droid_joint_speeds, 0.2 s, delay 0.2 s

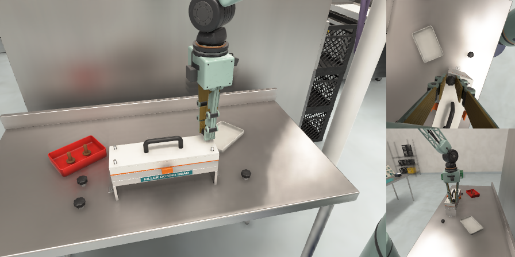R joints 46 23 118 0 39 126, 468 -446 1011, 0 0 -100, -14 99 0, 30. Torso joints 80. Base. Camera 674 234 1505, -19 -80 -57, -97 23 1

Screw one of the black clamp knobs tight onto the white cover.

[0.00, 0.00, 0.00, 0.00, 0.00, 0.02, 0.74, 0.000, 0.000, 0.000, 0.00]
